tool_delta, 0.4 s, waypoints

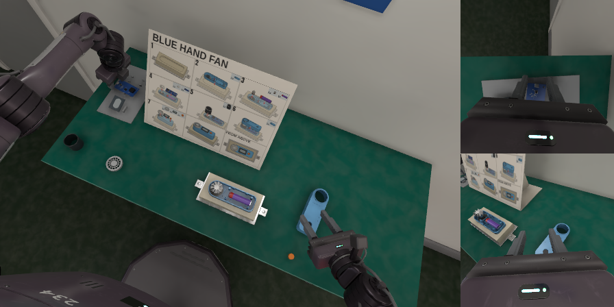R 259 657 96, -19 57 80, 97 0 22, 48. L -357 753 576, -30 94 17, 48 0 88, 39. Base. Camera 776, 6 92 38, 100 -6 0

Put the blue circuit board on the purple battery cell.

R500500500 L509484429497500508496 B500500500
